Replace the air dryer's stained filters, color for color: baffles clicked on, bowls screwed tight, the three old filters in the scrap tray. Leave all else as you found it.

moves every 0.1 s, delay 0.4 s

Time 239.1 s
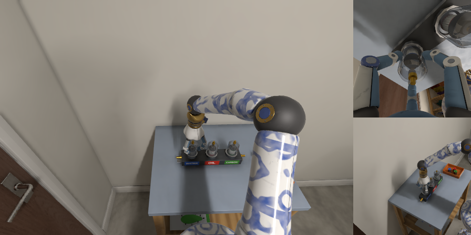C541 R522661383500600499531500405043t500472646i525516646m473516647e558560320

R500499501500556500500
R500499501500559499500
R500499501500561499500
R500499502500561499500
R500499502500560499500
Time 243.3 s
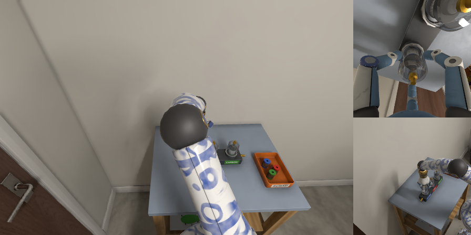C541 R522662382500600500498500400049t500469646i527518647m470517647e507560313

R501499499500471500500t500498500i502501500m499500500
R500499499500457500500
R500500499500448500500
R500500500500444500500
R500499500500444501500
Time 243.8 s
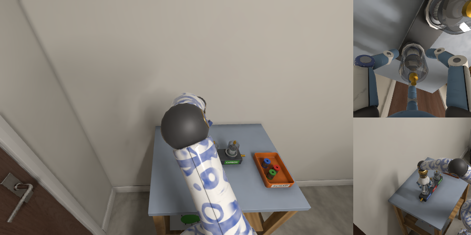C541 R522662383500600500515500401062t500462646i534520646m466520647e509559313

R500499500500443501500
R500499500501442501500
R500500500501443501500
R500500499500443500500
R500500500500444500500
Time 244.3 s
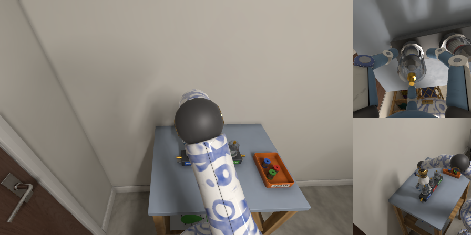C541 R522662382500600500589500454062t500461646i534520646m466520647e517556313

R500499500500443500500
R500499500500442501500
R500500500500443501500
R500500500500443501500
R500500499500443500500
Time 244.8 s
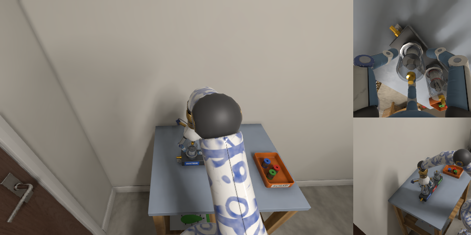C541 R522662382500600500585500553062t500461646i534520646m466520647e525555314

R500499499500443500500
R500499500500443501500
R500500500500444501500
R500500500500443501500
R500500500500444500500
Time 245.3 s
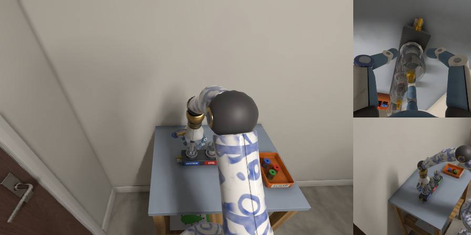C541 R522662382500600500498500600062t500461646i534520646m466520647e532554315

R500500500501444500500
R500500500500443501500
R500499499500443501500
R500500500500443500500
R500500499501443500500
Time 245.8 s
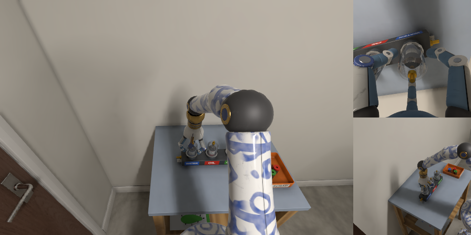C541 R522662382500600500414500550062t500461646i534520646m466520647e540555316

R499500500500443501500
R500499500500443501500
R500500500500444500500
R500500499500443500500
R500500499500442501500
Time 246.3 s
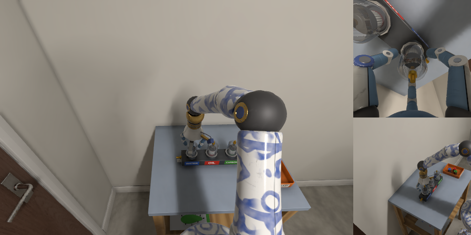C541 R522662382500600500413500451062t500461646i534520646m466520647e548556318

R500499500500444501500
R500499500500452501500
R499500500501462501500
R500500500501478500500
R501500499500492500500e505503501
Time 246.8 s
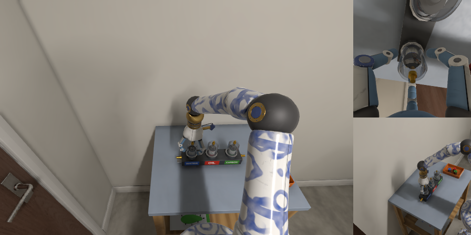C541 R522661382500600500496500400062t500461646i534520646m466520647e556560319

hold
R500500500
Rt500502500i499499500m502499500
R500500500500502500500t500504500i497497500m504498500
Rm504498500
